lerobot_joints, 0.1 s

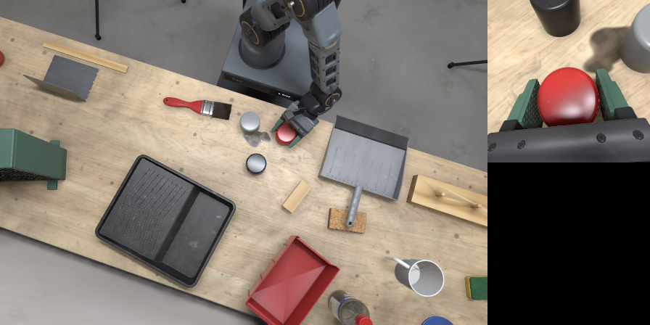R joints -59 16 144 -79 54 -25, 335 163 34, 71 -37 -61, -46 -89 -1, 62. Torso joints 498. Camera 628 126 1173, -15 -5 -99, -32 95 0
{"j1.pos": -58.5, "j2.pos": 16.4, "j3.pos": 143.6, "j4.pos": -79.0, "j5.pos": 53.9, "j6.pos": -24.5, "grip.pos": 66, "t1.pos": 498.3}

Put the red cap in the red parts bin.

{"j1.pos": -57.5, "j2.pos": 13.6, "j3.pos": 142.3, "j4.pos": -77.0, "j5.pos": 54.4, "j6.pos": -29.7, "grip.pos": 62, "t1.pos": 498.4}
